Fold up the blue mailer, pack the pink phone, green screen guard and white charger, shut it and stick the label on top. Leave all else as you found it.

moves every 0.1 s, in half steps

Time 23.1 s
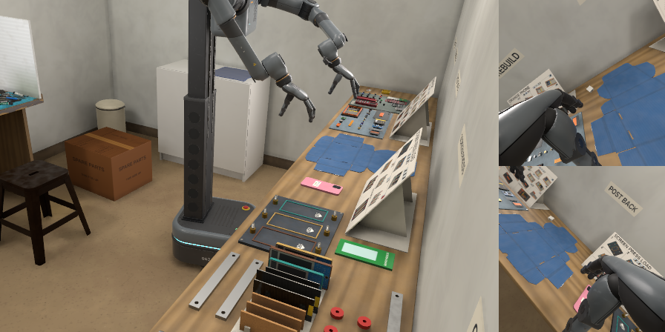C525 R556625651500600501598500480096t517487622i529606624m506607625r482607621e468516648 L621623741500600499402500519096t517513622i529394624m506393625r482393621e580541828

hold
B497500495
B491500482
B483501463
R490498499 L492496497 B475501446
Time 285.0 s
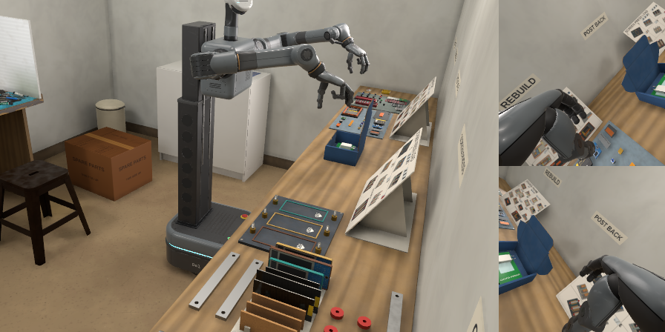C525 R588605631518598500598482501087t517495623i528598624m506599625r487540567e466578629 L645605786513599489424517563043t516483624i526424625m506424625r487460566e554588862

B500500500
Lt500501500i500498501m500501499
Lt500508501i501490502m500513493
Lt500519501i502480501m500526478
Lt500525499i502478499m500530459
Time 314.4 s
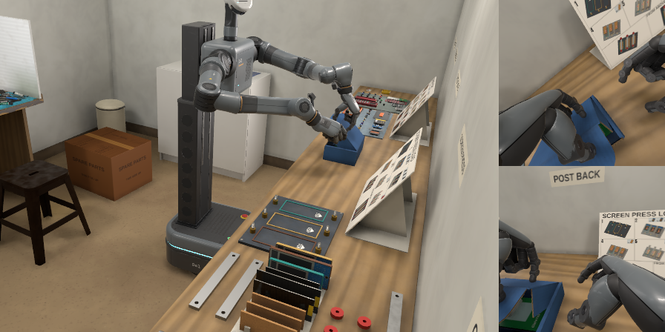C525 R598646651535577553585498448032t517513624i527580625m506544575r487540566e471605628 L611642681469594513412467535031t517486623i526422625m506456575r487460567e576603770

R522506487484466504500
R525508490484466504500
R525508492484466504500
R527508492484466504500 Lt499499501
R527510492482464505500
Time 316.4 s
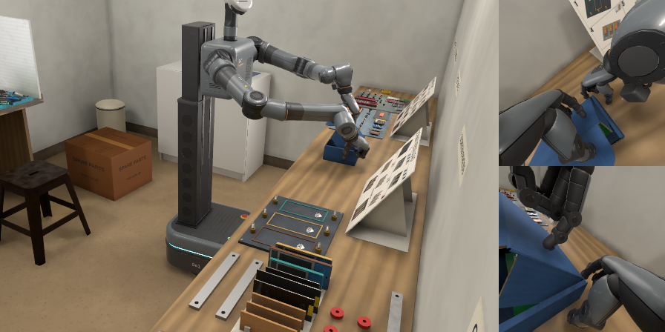C525 R623670662493594534598500522033t517513624i527580625m506544575r487540566e515616644 L611642681469594513412467535031t517486623i526422625m506456575r487460567e576603770

hold
hold
R496500503 L493506505494500489500t499500500
R495500505500498500500 L483512510488500473500
R495500507 L480516513485500468500
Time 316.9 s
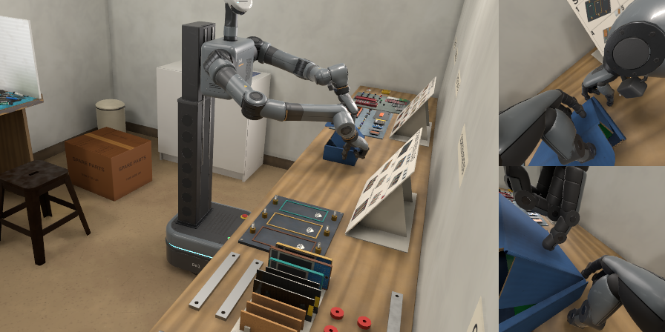C525 R623670662493594534598500522033t517513624i527581625m506544575r487540566e514616644 L610643682475596510411473536031t517486623i526422625m506456575r487460567e577607775

Ri500498500 L481518511485500466500t500499500
L487518506485500466500
R500500500 L492518503487500465500
L498520500488500469500e502516526
L504522499488500473500t501497500
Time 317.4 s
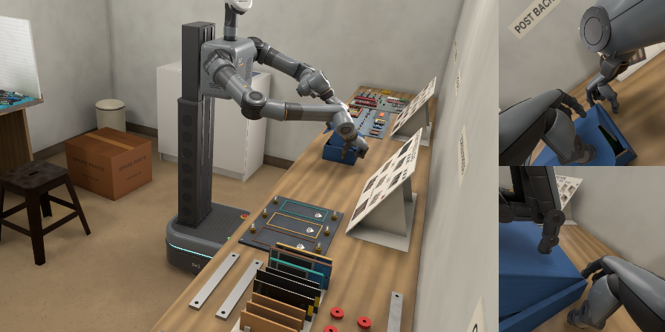C525 R622670663493594534597500522033t517513624i527581625m506544575r487540566e514616644 L608647683509599496408510537034t516489623i526422625m506456575r487460567e579613785

Ri500497500 L510524497491500481500t501495500
L515526494496500488500
L517528494497500494500t501492500
L514530496497500494500t502490500
Ri499494500 L506532501497500494500t502487500
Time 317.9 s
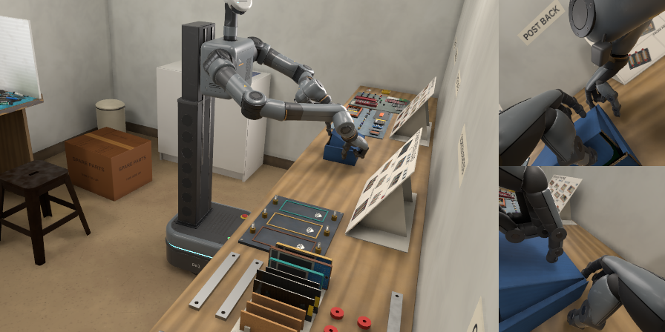C525 R623670663493594534598500522034t517513624i527583625m506544575r487540566e514616644 L610652682519598492409520537038t515493623i526422625m506456575r487460567e578616787

L501530504497498494500t503486500
Ri499492500 L499530504500498498500t503484500
L496530503503500504500t503483500
Ri499491499 L498520502t502483500
Ri499490499 Lt502484499
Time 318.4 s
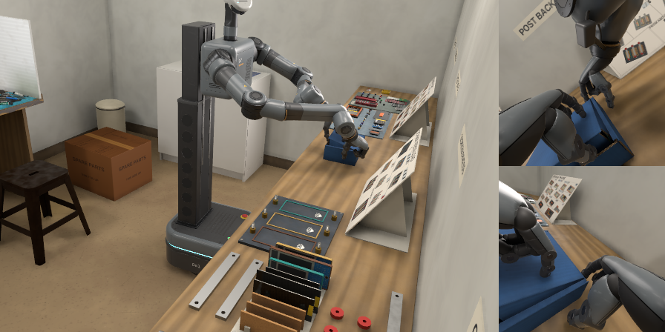C525 R623670663493594534598499522034t517513624i527583625m506544575r487540566e514616644 L608659683519598492409520537034t516489624i526421625m506456575r487460567e577620787

Lt502494500i500504500
Ri499490499 L506504499t501493499i499509499m500500498r500500498
Ri499490499 L506504499500498500500t501490499i499512498m500500497r500500497
Ri499489499 L506502499504498512500t501490500i500508499r500500498
L506500499509500523500t501494500i500500499m500500501r500500501e504482485
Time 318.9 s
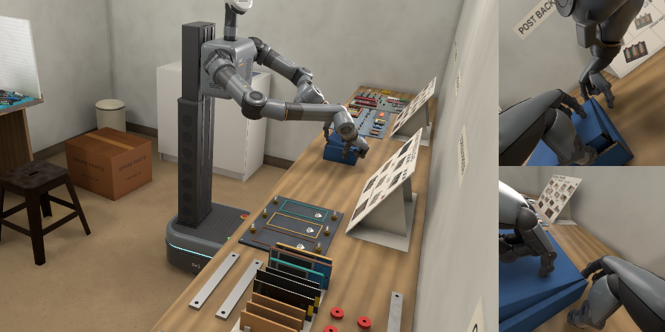C525 R623670663493594534598500522033t517513624i527582625m506544575r487540566e514616644 L608659683518598493409519536036t516492624i526424625m506456573r487460565e577619787

L508500499514500530500t501498500i501494500r500500502
Ri499490499 L508502499515500532500t501497500i501493501m500500503r500500502
L508502499515500534500i501493501
Ri499490499 L508502499515500534500t501494500i501493501
Ri499490499 L506506499512500527500t501493500i501494500
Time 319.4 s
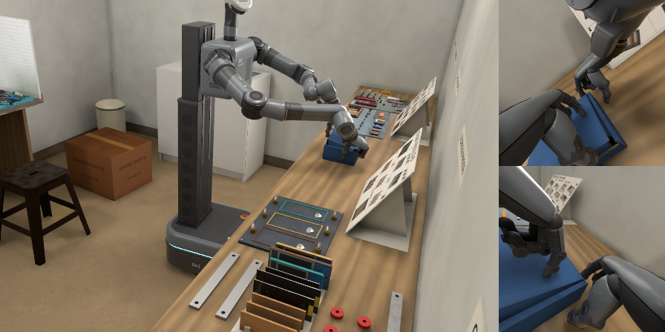C525 R623670663493594534598500522032t517513624i526578625m506544575r487540566e514616644 L609657683488599504408487537041t517495623i527418625m506456575r487460566e577614780

L502512502508500517500t501492500i501495500
L498516502t500498500i500498500
Ri500496500 L496522503t499501500
R503494493i500498500 L496524503
R512486482i500499500 L496522503
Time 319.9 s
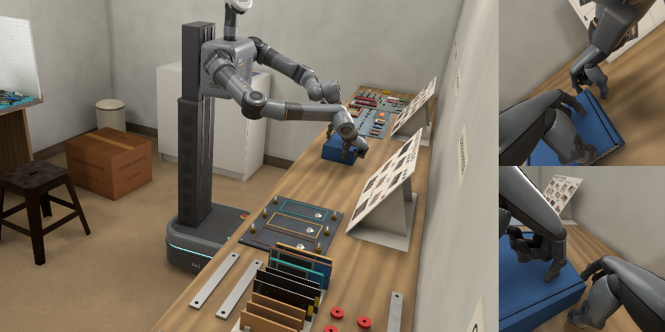C525 R623670663493594534597500522030t517513624i526574625m506544575r487540566e515615644 L609660683482598507409480537037t517490624i527417625m506456575r487460566e576614778

R512474474i500501500 L497520505t500501500
R508468471i500505501 L498518502
R499462468i500506501 L498502502
R495454466 L498480502
R493448467i500502500 L500458502i500501500
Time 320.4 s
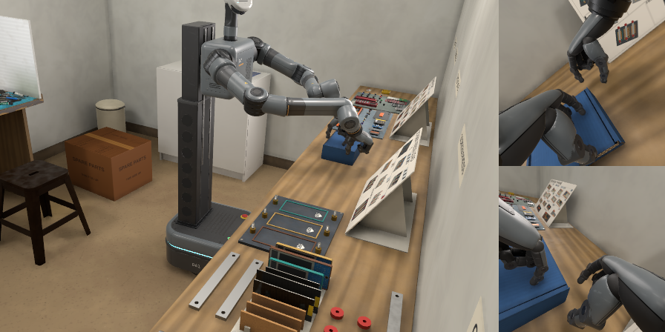C525 R624660655493594534597500522032t517513624i526579626m506544575r487540566e516611643 L608658683481598507409480537038t517490624i527415625m506456575r487460566e576614779

R490450471 L498448500e508472497
R491464479 L498462500i500502500
hold
hold
hold
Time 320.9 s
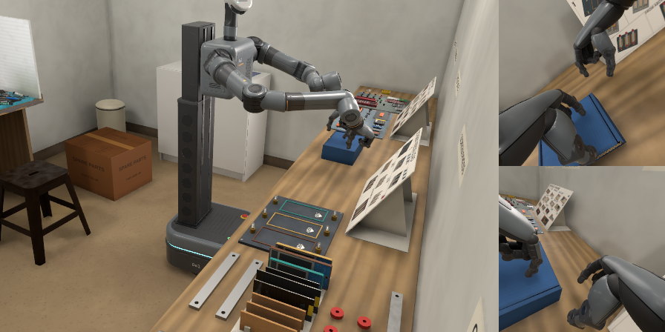C525 R622653651493594534597500522032t517513624i526580625m506544575r487540566e515608642 L608651683481598508409479537038t517491624i527417625m506456575r487460566e578610778

hold
Rt500498500i500503500m500500502
Rt500491501i501511501m500502517
Rt500482500i502518500m500521539
Rt500479499i502519499m500545546
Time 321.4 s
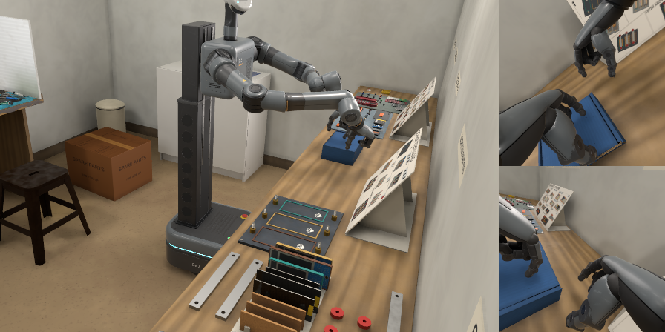C525 R622653651493594534597500522047t516504625i527590626m506546593r487540566e515608642 L608651683481598508409479537038t517491624i527417625m506456575r487460566e578610778

Rt500483497i502516497m500555533
Rm500545512
Rm500525501
hold
Rm500504499
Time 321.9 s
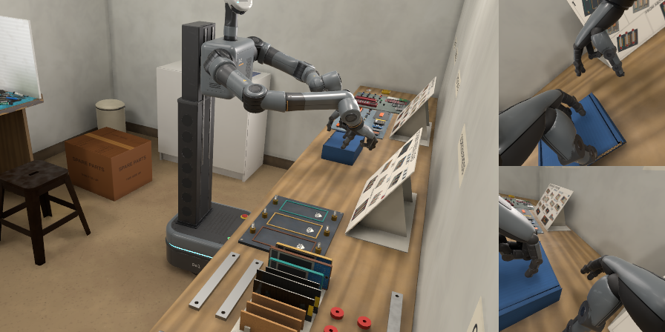C525 R622653651493594534597500522096t516488622i529606623m506605625r487540566e515608642 L608651683481598508409479537038t517491624i527417625m506456575r487460566e578610778

hold
hold
hold
L517472534
R501496504500500498500t500509502i499493501m500497500 L536446566
R498476527502494486500t500515502i499487501m500491500 L542436583
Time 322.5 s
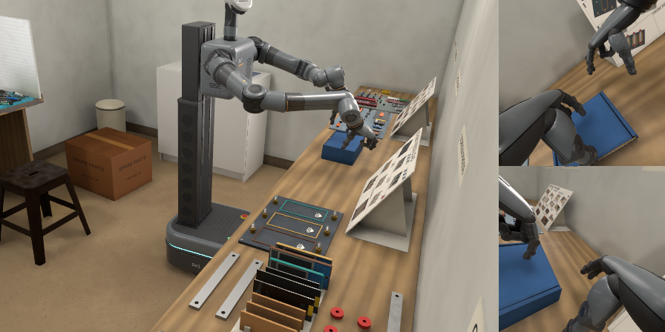C525 R623653651494594534597498523096t516491623i529602624m506605624r487540566e515608641 L613644692481598508409479537038t517491624i527417625m506456575r487460566e580609784

R495456549502490473500t500517501i499485501m500487500 L540438585
R492448560503488467500t500513500i499487500m500488500 L536442586500502498500
R492450560505486465500t500511500i499487500m500488500e461508481 L534448586497504494500e511484579
R495456563505486467500t500510500i499488500m500488500 L535454592495508493500e505486592
R498464569505486467500t500511500i499489500m500488500 L534460598495510491500
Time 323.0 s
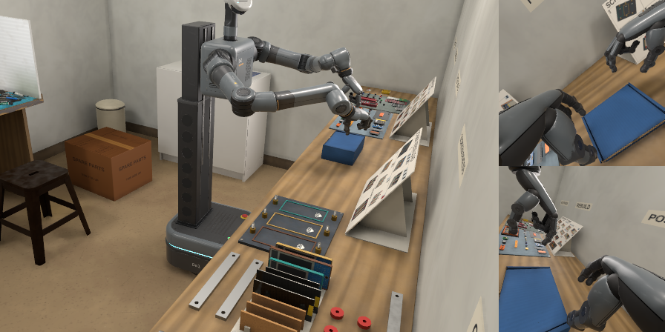C525 R622640668518591538589468534055t517512624i527580625m506586624r487540566e504611636 L623630716486599505410485541038t517491624i527417625m506456575r487460566e583605806

R498474573506488471500t500507500i500495500m500488500 L530464599494510489500
R497482575505490475500i500496500m500495500 L530464597494510489500
R497490577505490475500t500502500m500495500 L530464597494510489500
R497496579505490475500m500499500 L530464599495510491500
R499498579503490477500t501509499i500495499m500495499r500501498 L530466599495512491500
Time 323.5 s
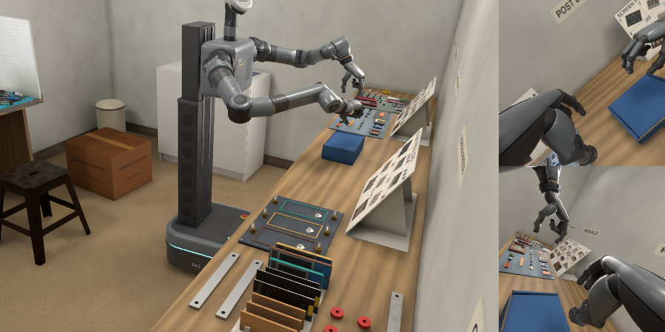C525 R622636689536583544575447540042t517518624i526575625m506577624r487540566e501618637 L632620743497600500414497550038t517491624i527417625m506456575r487460566e578604831

R499498579503490477500t500501500i500499500m500499500r500500501 L530466599492512489500
R499500579505490475500t501507499i500496499m500496499r500500499e504526514 L530466599492510489500e455478581
R497502579505492475500t500497501i500502501m500500501r500500501e506526515 L528464599494510489500
R499498577503492477500t500497500 L528464597494510489500
R499498579503490477500r500500501 L530466597494510489500
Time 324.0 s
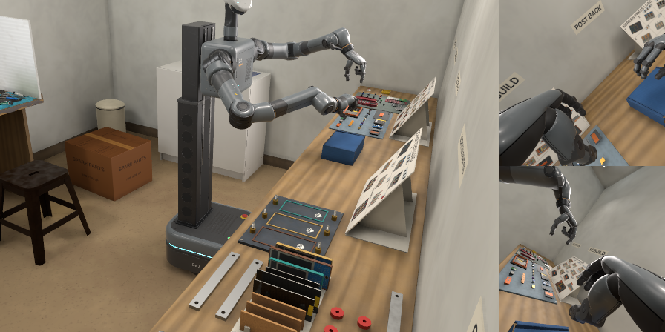C525 R622635710549572550557431544038t517520624i526574625m506575625r487540566e503625642 L640610770508599493420510559038t517491624i527417625m506456575r487460566e565599852

R499500579505490477500i500501500 L532466598492510489500
R498502573505492477500 L529468593493510491500
R500500544502494486500 L518478558497506494500
R500498514
R500500498 L500500498
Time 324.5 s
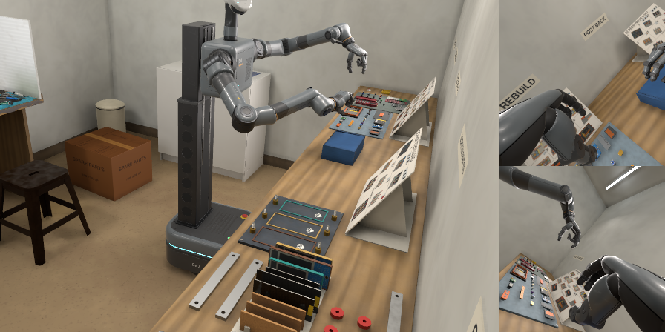C525 R622634723555564554545423545040t517519623i526575625m506575625r487540567e506631647 L645605785513599489424517563038t517491624i527417625m506456575r487460566e557595860

L499500496
hold
hold
R500498502
hold
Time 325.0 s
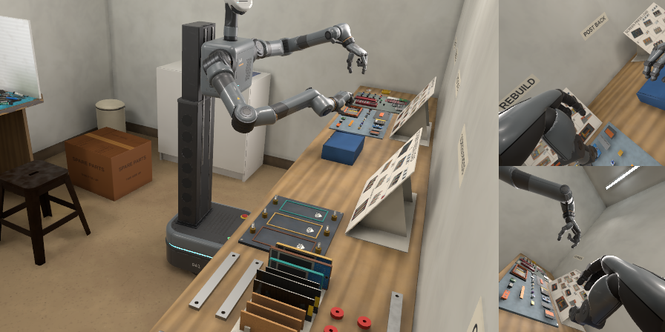C525 R622635723555564554545423545040t517519623i526575625m506575625r487540567e506631647 L645605785513599489424517563038t517491624i527417625m506456575r487460566e557595860

hold
hold
hold
hold
B500500497
B500500492
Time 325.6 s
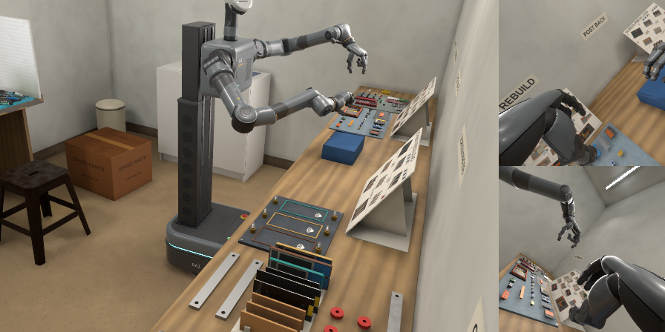C525 R622635723555564554546423545040t517519623i526575625m506575625r487540567e506631647 L645605785513599489424517563038t517491624i527417625m506456575r487460566e557595860

B500500485
B500500478
L499500496 B500500472
R498500498 B500500467
B500500462
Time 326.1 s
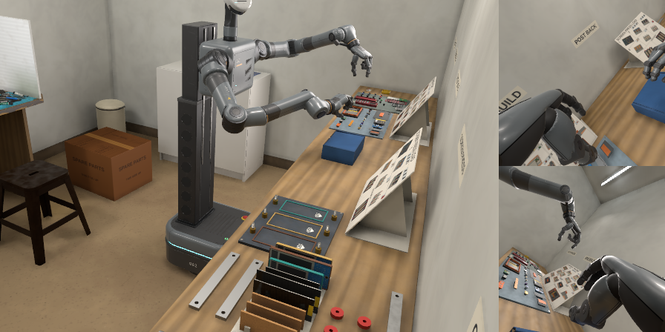C525 R617635708560564548550423540040t517519623i526575625m506575625r487540567e496631645 L647605767512599488431517570038t517491624i527417625m506456575r487460566e566595852

B500500457
R500500498 B500500452
B500500447
L500500498 B500500442
B500500438
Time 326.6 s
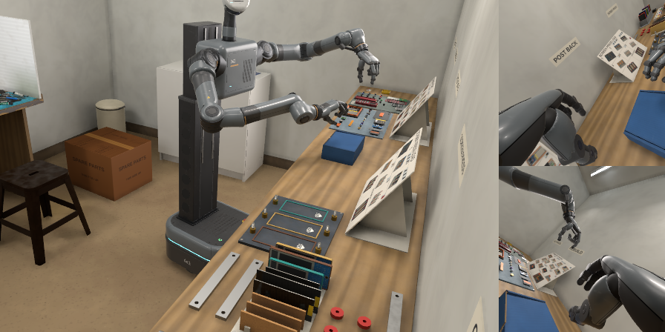C525 R605635681568564536557423530040t517519623i526575625m506575625r487540567e474631643 L645605733509599486446517582038t517491624i527417625m506456575r487460566e581595833

B500500434
R498498498 L498498498 B500500430
R498498498500502500500 B500500426
B500500423
B499500421
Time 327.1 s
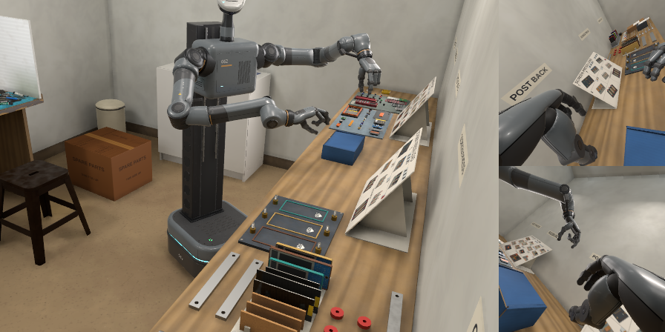C525 R579635647575564515563423513040t517519623i526575625m506575625r487540567e443631646 L632605687505599484470517594038t517491624i527417625m506456575r487460566e597595801

R498500500 B499500419
B500500416
B500500414
L500500498 B500500413
B500500413
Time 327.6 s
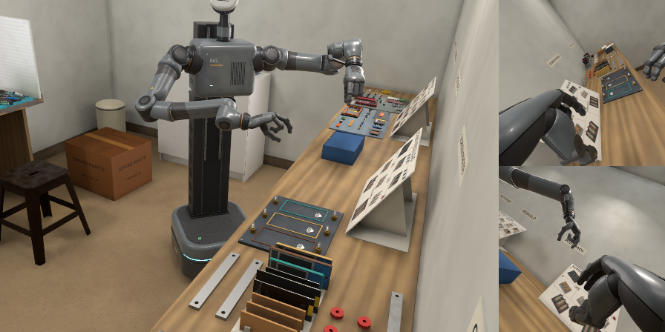C525 R543635622576564494564423495040t517519623i526575625m506575625r487540567e409631661 L605605645500599483498517599038t517491624i527417625m506456575r487460566e604595761

B500500413
B500500414
B500500414
B500500415
B500500417
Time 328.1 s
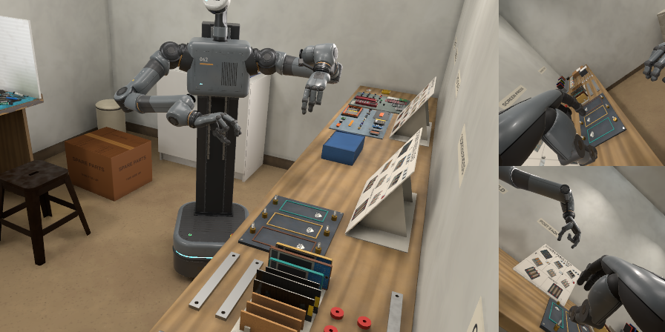C525 R491635606569564467558423473040t517519623i526575625m506575625r487540567e382631686 L557605606494599484532517593038t517491624i527417625m506456575r487460566e598595719

B500500419
B500500421
B500500424
B500500427
B500500431
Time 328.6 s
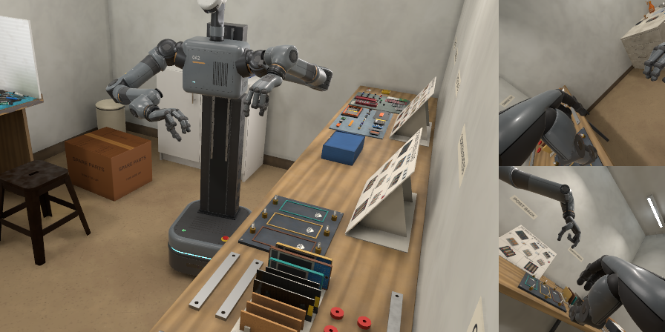C525 R451635607559564451549423459040t517519623i526575625m506575625r487540567e364631715 L515605589491599486555517582038t517491624i527417625m506456575r487460566e581595684

B500500435
L502500502 B499500439
R502500500 B499500443
B500500448
B501500454
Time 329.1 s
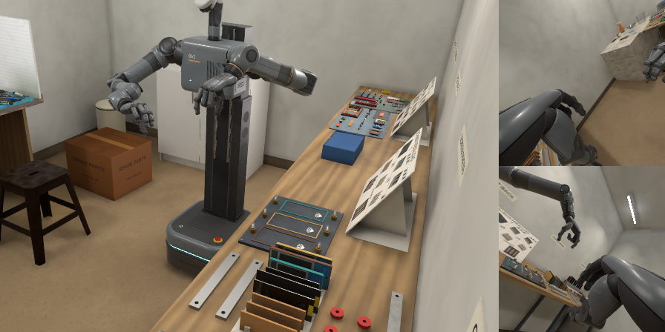C525 R415635617545564438538423448040t517519623i526575625m506575625r487540567e357631741 L472605585487599489573517566038t517491624i527417625m506456575r487460566e561595662

B500500459
R502500500 L502500500 B500500464
B500500469
B500500475
B500500481
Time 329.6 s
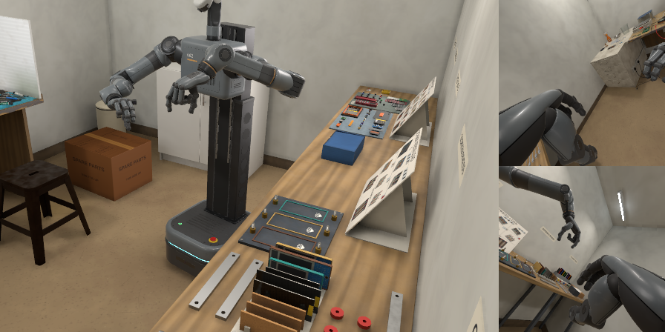C525 R398635625537564433531423444040t517519623i526575625m506575625r487540567e356631756 L452605586486599490581517557038t517491624i527417625m506456575r487460566e548595651

R502500498 B500500487
R502500498500498500500 L504500499 B500500493
L504500499
B504500502
B509500504
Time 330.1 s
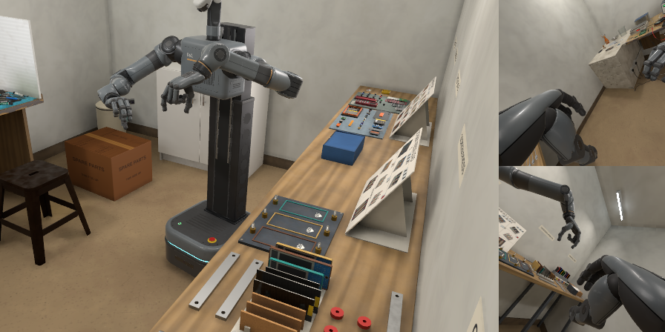C525 R396634625536564432531423444040t517519623i526575625m506575625r487540567e356631758 L449605586486599491582517555038t517491624i527417625m506456575r487460566e545595649

B514500507
L497502496500500500500 B519500509
B524500510
L500500498 B528500512
B533500514
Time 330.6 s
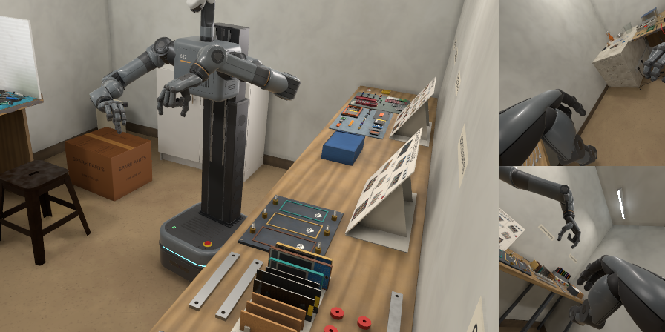C525 R393634612539564434533423445040t517519623i526575625m506575625r487540567e349631746 L448605575486599490580517558038t517491624i527417625m506456575r487460566e542595642

B537500516
B541501517
B545501518
R502500500 B550501519
B553501519
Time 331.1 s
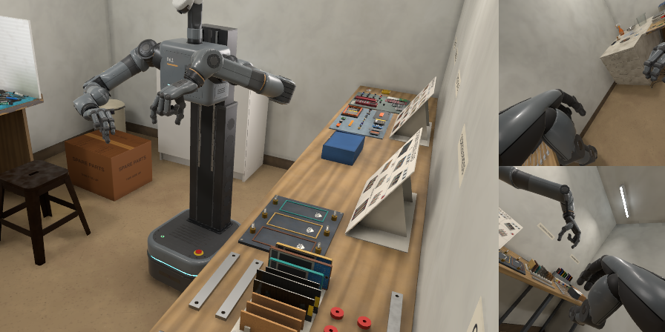C525 R390634587543564436536423447040t517519623i526575625m506575625r487540567e337631718 L446605553487599489575517563038t517491624i527417625m506456575r487460566e537595628

R500502498 L500502498 B556501522
B559501523
B563501524
B565502526
R500500498 B567502527
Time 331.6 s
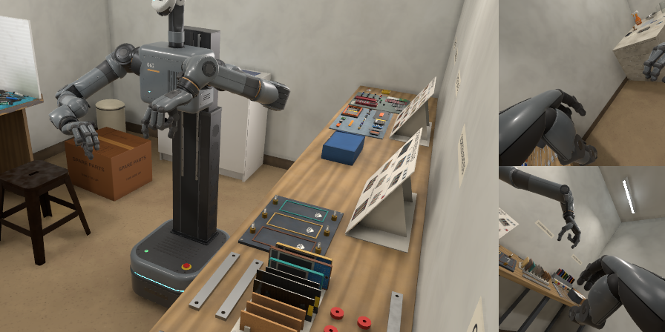C525 R387635552549564441541423451040t517519623i526575625m506575625r487540567e323631679 L447605524488599488569517570038t517491624i527417625m506456575r487460566e530595607

B569502527
B571502525
B572502527
B573502528
B574502528
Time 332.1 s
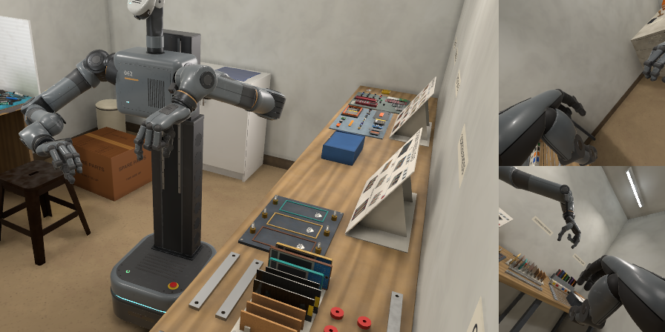C525 R388635512555564446546423455040t517519623i526575625m506575625r487540567e312631631 L451605490489599487562517577038t517491624i527417625m506456575r487460566e525595582

B574502529
B574502529
B574502529
B574502528
B573502528
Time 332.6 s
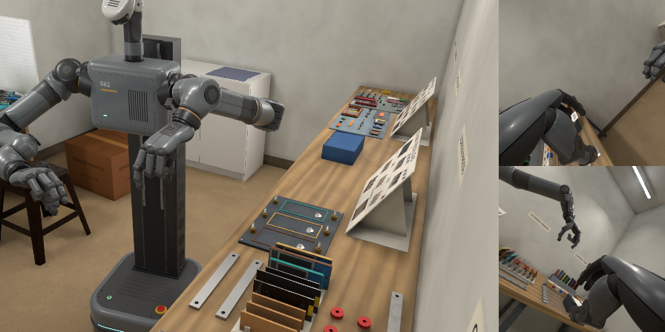C525 R394635470560564453550423461040t517519623i526575625m506575625r487540567e305631580 L458605455491599486553517583038t517491624i527417625m506456575r487460566e522595554

B571502527
B569502526
B568502526
B566502525
B563502524
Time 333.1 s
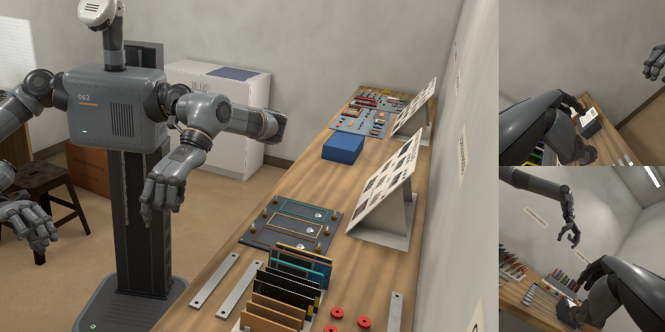C525 R403635432565564459554423466040t517519623i526575625m506575625r487540567e303631533 L469605424492599485544517588038t517491624i527417625m506456575r487460566e522595529

B560502522
B557501521
B554501519
B550501519
B546501519
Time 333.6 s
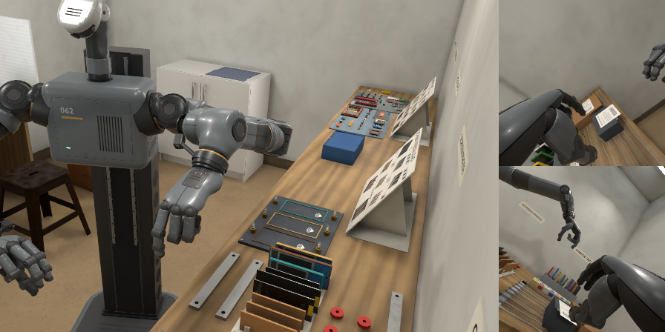C525 R412635406568564464557423470040t517519623i526575625m506575625r487540567e306631494 L478605402494599484537517591038t517491624i527417625m506456575r487460566e524595509

L500498502 B542501516
B538501514
R498498502 B534501513
B530501511
B525501508
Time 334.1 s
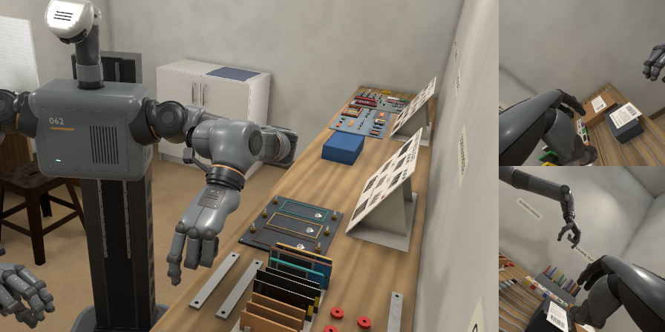C525 R421635385570564468558423473040t517519623i526575625m506575625r487540567e309631469 L487605385494599484532517593038t517491624i527417625m506456575r487460566e526595495

B520500506
B515500505
B510500505
B505500504
hold
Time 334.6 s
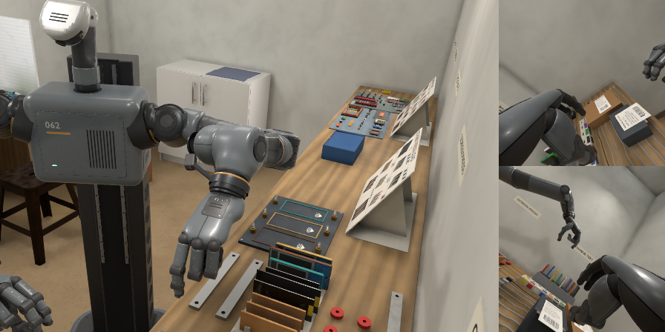C525 R423635379570564469559423474040t517519623i526575625m506575625r487540567e310631460 L489605380495599484531517594038t517491624i527417625m506456575r487460566e527595490

hold
hold
hold
hold
R507536491t500501500i500499500m500499500
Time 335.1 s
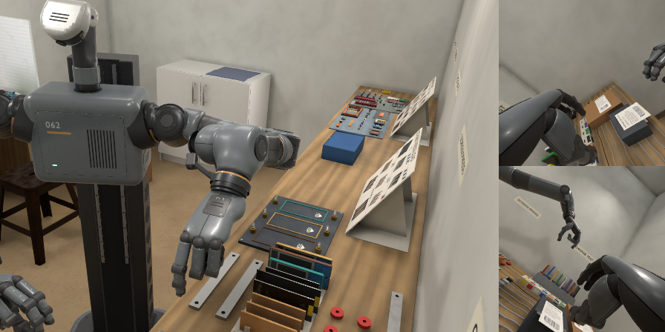C525 R423635379570564469559423474040t517519623i526575625m506575625r487540567e310631460 L489605381495599484531517594038t517491624i527417625m506456575r487460566e527595490

R514572482500498500500
R517588477
R517586477500498500500
R521580477
R527568476 L498498500
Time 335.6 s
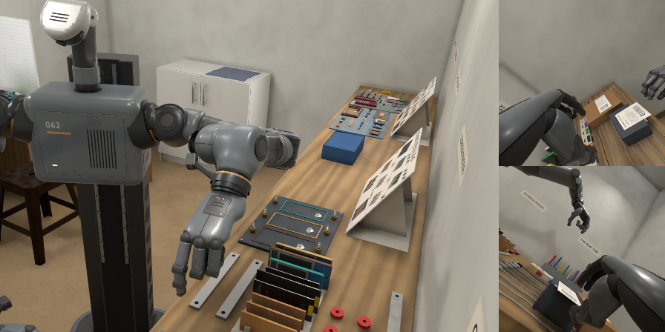C525 R429657373571564470559423475038t517519623i526574625m506574625r487540567e324642461 L489605381495599484531517594038t517491624i527417625m506456575r487460566e527595490

R535542477
R544518480
R540504482
R532500485t500502500i500497500m500497500
R527498488t500504500i499495500m500494500
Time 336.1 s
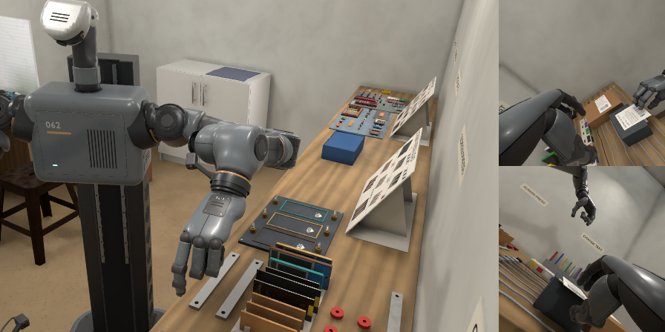C525 R438662369571564470559423475037t517520623i526573625m506573625r487540567e337643458 L489605380495599484531517594038t517491624i527417625m506456575r487460566e527595490

R523500491500500500500i499495500
R513500494t500504500i499494500m500494500
Rt500503501i499494500m500494500
Rt500503500i499494500m500494500
Rt500504500i499494500m500494500
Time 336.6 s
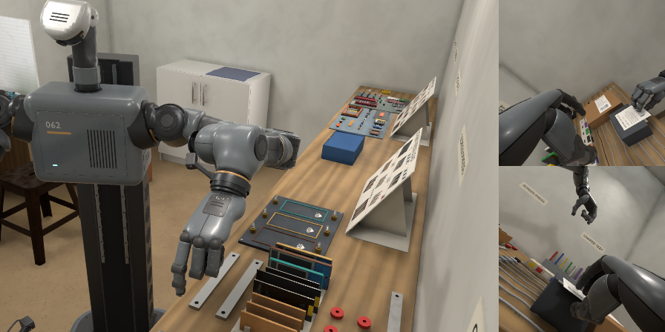C525 R441661367571564470559423475021t517525624i525564625m506563625r487540567e340642456 L489605380495599484531517594038t517491624i527417625m506456575r487460566e527595490

Rt500505500i499494500m500494500
Ri499494500m500494500
Rt500505500i499494500m500494500
Rt500505500i499494500m500494500 L500500500
Rt500505500i499494500m500494500
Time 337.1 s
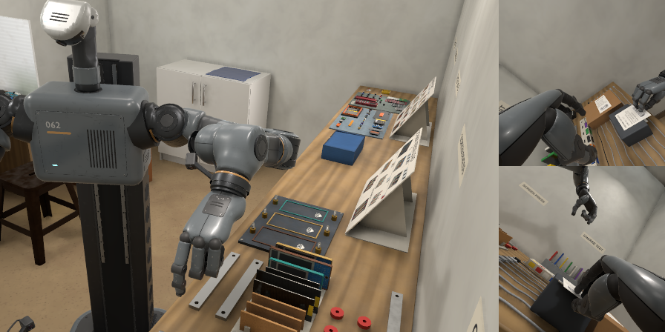C525 R441661367571564470559423475006t517532624i524555625m506555626r487540567e340642456 L489605380495599484531517594038t517491624i527417625m506456575r487460566e527595490

Rt500505500m500499499
Rt500506500i500497499
Rt500504499i500496499m500496498
Rt500508497i499493497m500494498r500500498
Rr500500497
